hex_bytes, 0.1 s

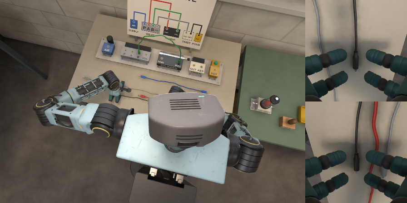R 108 1102 283, 0 100 0, 25 0 97, 23, tips 19 -19 109, 19 20 109, -19 19 109, -19 -19 109. L -201 1104 362, 0 100 0, -24 0 -97, 22, tips 19 19 109, 19 -19 109, -19 -19 109, -19 19 109. Base. Camera 1136, 0 96 27, 100 0 0

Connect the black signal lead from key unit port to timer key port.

7F7802829800800800CC38008008008008008008008008008008008007FC800825800800800CCE800800800800800800800800800800800800800800800
